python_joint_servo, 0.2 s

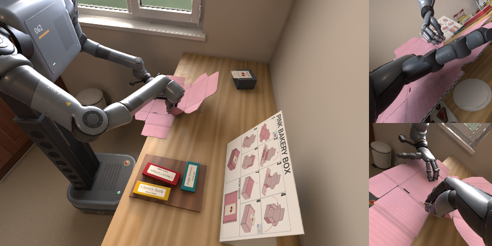R joints 47 24 -63 83 77 -58 -35, 500 71 905, -9 -4 -99, -1 100 -4, 0, tips 17 37 124, 24 53 124, 6 53 125, -13 53 121. L joints -24 31 -7 104 99 -27 -81, 436 244 832, 45 -29 -84, -70 46 -54, 87, tips 124 -4 34, 29 -106 123, 6 -108 124, -18 -107 121. Torso joints 799. Base. Camera 587 -650 1605, 0 67 -74, 100 4 3
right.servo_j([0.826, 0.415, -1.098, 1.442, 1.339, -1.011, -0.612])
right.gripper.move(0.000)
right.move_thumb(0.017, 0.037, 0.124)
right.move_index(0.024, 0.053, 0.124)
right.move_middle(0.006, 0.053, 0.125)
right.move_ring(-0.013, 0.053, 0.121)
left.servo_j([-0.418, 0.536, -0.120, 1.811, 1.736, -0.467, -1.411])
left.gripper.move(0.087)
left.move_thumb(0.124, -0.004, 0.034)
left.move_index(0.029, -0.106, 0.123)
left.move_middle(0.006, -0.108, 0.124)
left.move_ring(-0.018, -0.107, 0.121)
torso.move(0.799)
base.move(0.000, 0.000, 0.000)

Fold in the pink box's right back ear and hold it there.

right.servo_j([0.809, 0.423, -1.126, 1.484, 1.246, -0.973, -0.518])
right.move_thumb(0.018, 0.050, 0.120)
right.move_index(0.024, 0.048, 0.122)
right.move_middle(0.006, 0.046, 0.122)
right.move_ring(-0.013, 0.049, 0.120)
left.servo_j([-0.403, 0.563, -0.158, 1.797, 1.682, -0.439, -1.344])
left.gripper.move(0.072)
left.move_thumb(0.124, -0.003, 0.034)
left.move_index(0.028, -0.100, 0.126)
left.move_middle(0.006, -0.096, 0.126)
